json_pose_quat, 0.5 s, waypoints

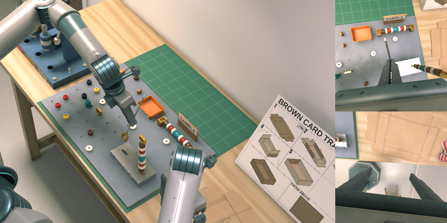R 463 -440 272, 0 0 -100, 0 -100 0, 128. L 588 22 152, 29 -13 -95, 3 -99 14, 3. Base. Camera -8 -986 1480, 40 54 -74, 84 -54 5
{"right": {"position": [0.463, -0.440, 0.272], "rotation": [0.001, -1.000, 0.000, 0.001], "gripper": 0.128}, "left": {"position": [0.588, 0.022, 0.152], "rotation": [0.070, 0.987, 0.026, 0.143], "gripper": 0.003}, "base": [0.000, 0.000, 0.000]}

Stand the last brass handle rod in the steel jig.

{"left": {"position": [0.578, 0.003, 0.128], "rotation": [0.071, 0.984, 0.050, 0.157], "gripper": 0.000}}
